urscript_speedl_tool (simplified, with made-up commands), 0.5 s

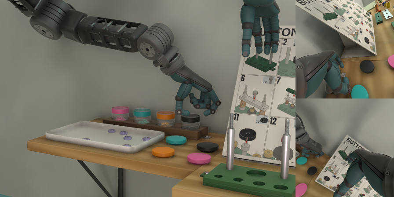R 229 61 953, 0 100 0, 50 0 86, 96, tips 15 -12 123, 21 106 124, 4 106 125, -13 107 122. L 126 244 1111, 0 100 3, -99 1 -15, 21, tips 17 -22 107, 17 -72 108, 6 -43 74, -10 -40 66. Camera 312, 0 17 98, 100 0 0

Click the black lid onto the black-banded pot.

right: speedl(in_tool([0.000, 0.000, 0.000, 0.00, 0.00, 0.00]), a=5)
right: rq_move(0)
right: set_thumb([0.000, 0.000, 0.000])
right: set_index([0.000, 0.000, 0.000])
right: set_middle([0.000, 0.000, 0.000])
right: set_ring([0.000, 0.000, 0.000])
left: speedl(in_tool([0.107, 0.007, -0.006, -0.02, 0.05, -0.52]), a=5)
left: rq_move(200)
left: set_thumb([0.000, 0.000, 0.000])
left: set_index([0.000, 0.000, 0.000])
left: set_middle([0.000, 0.000, 0.000])
left: set_ring([0.000, 0.000, 0.000])
